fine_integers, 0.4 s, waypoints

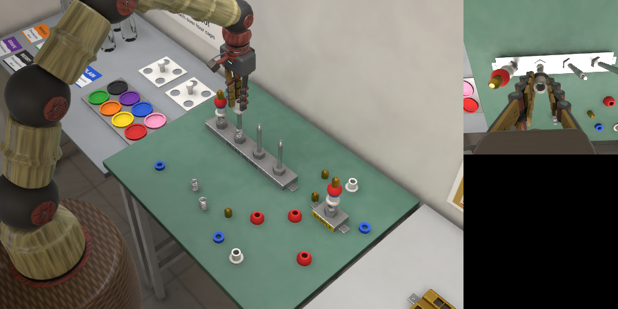R 673 89 177, 1 0 -100, -1 -100 0, 20. Base. Camera -88 -809 1203, 43 53 -73, 76 -65 -3
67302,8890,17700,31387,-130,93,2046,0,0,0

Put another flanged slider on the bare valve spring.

67283,8905,13768,31390,-130,119,0,3,0,0
